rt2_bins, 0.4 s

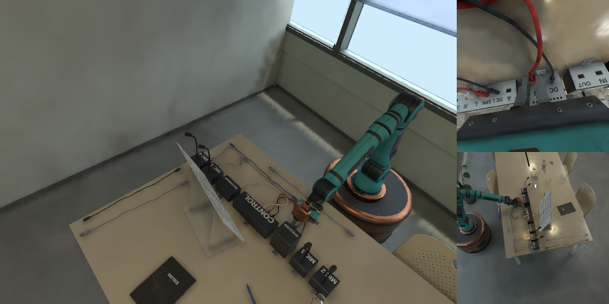R 895 101 790, 66 9 -74, -14 99 0, 12. Base. Camera 1573 468 1929, -42 -57 -71, -84 53 7

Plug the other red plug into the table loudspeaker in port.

0 138 130 127 128 128 128 255 128 128 128
